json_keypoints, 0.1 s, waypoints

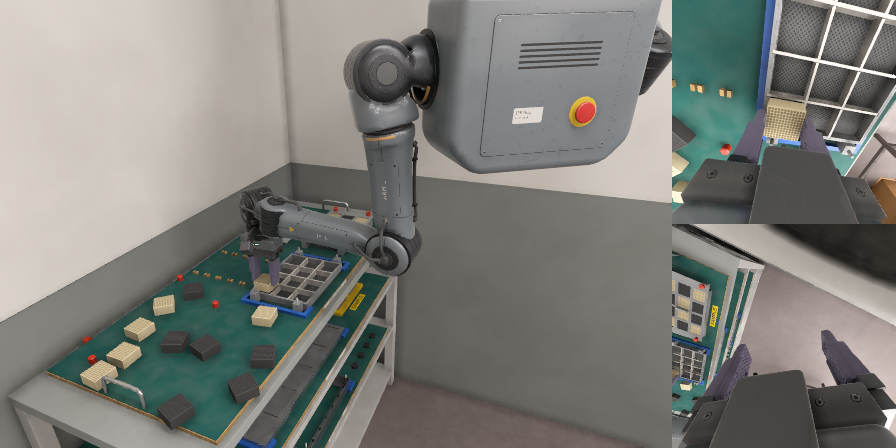R 560 -173 399, 0 0 -100, 0 -100 0, 94. L 280 474 62, 0 0 -100, -56 -83 0, 46. Base. Camera -725 455 656, 90 -15 -41, -18 -98 -3
{"right": {"points": [559.8, -173.2, 519.2, 559.7, -116.1, 399.2, 559.7, -230.1, 399.2]}, "left": {"points": [279.3, 473.7, 182.2, 260.9, 446.4, 62.2, 298.2, 501.2, 62.3]}, "base": [0.0, 0.0, 0.000]}

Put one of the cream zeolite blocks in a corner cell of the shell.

{"right": {"points": [559.2, -173.3, 518.5, 559.2, -116.3, 398.5, 559.2, -230.3, 398.4]}, "left": {"points": [279.5, 473.5, 164.2, 262.4, 448.5, 44.2, 296.7, 499.1, 44.3]}, "base": [0.0, 0.0, 0.001]}
